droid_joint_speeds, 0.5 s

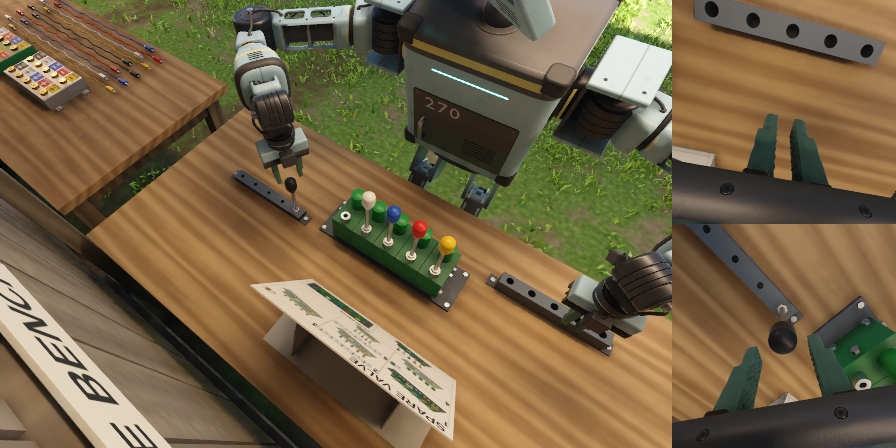R joints 103 61 -84 117 90 -92 -4, 420 -291 186, -1 1 -100, -86 51 1, 46. L joints 95 82 -79 121 88 -89 38, 374 408 171, 0 -1 -100, 1 100 -1, 14. Torso joints 472. Base. Camera 811 170 904, -41 -33 -85, -59 81 -3

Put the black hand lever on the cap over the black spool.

[-0.09, 0.00, -0.14, -0.02, -0.13, 0.18, 0.00, 0.95, 0.00, 0.00, 0.00, 0.00, 0.00, 0.00, 0.00, 0.87, -0.001, 0.000, 0.000, 0.000]
